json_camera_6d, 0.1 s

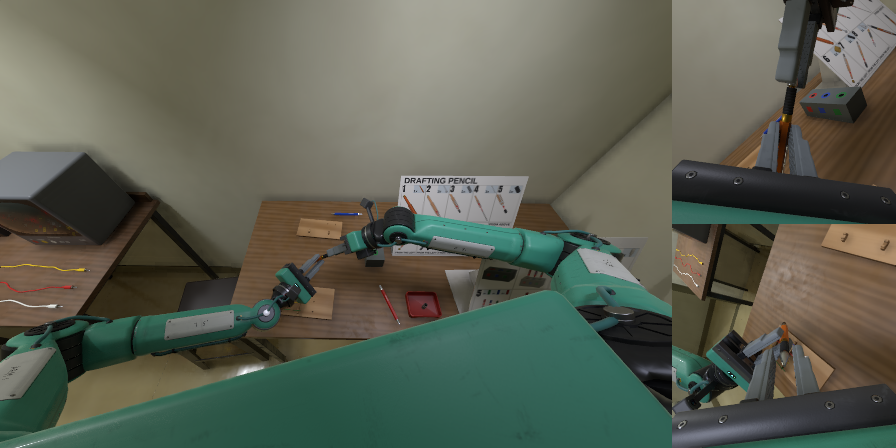R -4 80 650, -73 36 58, 61 -4 79, 20. L -56 111 682, 59 -57 57, 58 79 20, 12. Camera 745, 0 -62 -78
{"right": {"position": [-0.004, 0.080, 0.650], "rotation": [-0.311, -0.931, 0.193, 0.609, -0.039, 0.792], "gripper": 0.020}, "left": {"position": [-0.056, 0.111, 0.682], "rotation": [0.562, -0.212, -0.799, 0.579, 0.791, 0.198], "gripper": 0.012}}

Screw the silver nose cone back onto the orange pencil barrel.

{"right": {"position": [-0.004, 0.080, 0.650], "rotation": [-0.546, -0.823, -0.157, 0.415, -0.428, 0.803], "gripper": 0.020}, "left": {"position": [-0.056, 0.111, 0.681], "rotation": [0.562, -0.212, -0.799, 0.579, 0.791, 0.197], "gripper": 0.000}}
